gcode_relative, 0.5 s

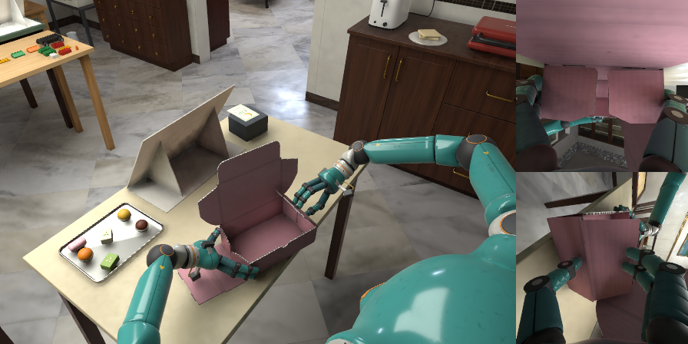R 549 -111 95, -5 87 -50, -3 50 87, 60, tips 0 -38 146, 12 41 146, -12 37 147. L 551 104 35, 3 -89 -46, 100 3 0, 126, tips 0 90 136, 12 -86 139, -12 -87 138. Base. Camera -60 413 897, 65 -40 -64, -51 -86 1

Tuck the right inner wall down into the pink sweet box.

T1 G91 G1 X-0.8 Y10.1 Z-9.1 A-16.9 B-0.9 C0.3 S39.6
T1 M100 (thumb) 0.0 6.3 -0.8
T1 M100 (index) 0.0 -4.5 -1.0
T1 M100 (middle) 0.0 -3.6 -1.0
T2 M100 (thumb) 0.0 -5.6 2.2
T2 M100 (index) 0.0 10.4 3.6
T2 M100 (middle) 0.0 4.7 2.6
